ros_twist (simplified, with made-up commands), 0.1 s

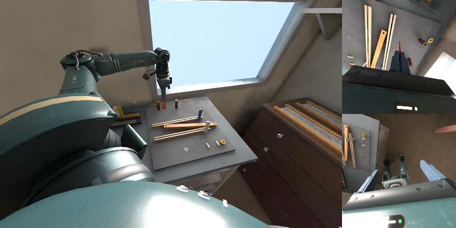R 390 -145 472, 0 0 -100, 0 -100 0, 110. L 427 488 191, 0 0 -100, 45 89 0, 3. Base. Head 47 42. Camera 86 61 548, 51 54 -67, 73 -68 0

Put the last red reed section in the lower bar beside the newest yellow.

right_twist: {linear: {x: 0.000, y: 0.000, z: 0.000}, angular: {x: 0.00, y: 0.00, z: 0.00}}
right_gripper: {position: 0.110}
left_twist: {linear: {x: -0.160, y: 0.146, z: 0.094}, angular: {x: 0.00, y: 0.00, z: 0.00}}
left_gripper: {position: 0.000}
cmd_vel: {linear: {x: 0.000, y: 0.000}, angular: {z: 0.00}}
head: {pan: 0.00, tilt: 0.00}
